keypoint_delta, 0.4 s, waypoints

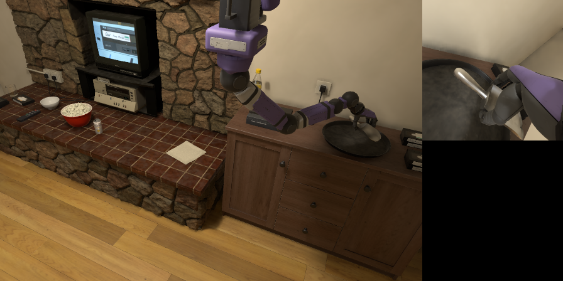R 811 772 1305, 19 98 6, 94 -20 29, 60, tips 16 10 122, 21 86 123, 4 83 123, -13 86 119, -28 82 106. Base. Camera 1241, 2 56 83, 100 -3 0

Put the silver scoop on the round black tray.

R503538534487493497461515487t501521497i500488501m500493498r500497500l500500500 B500500500
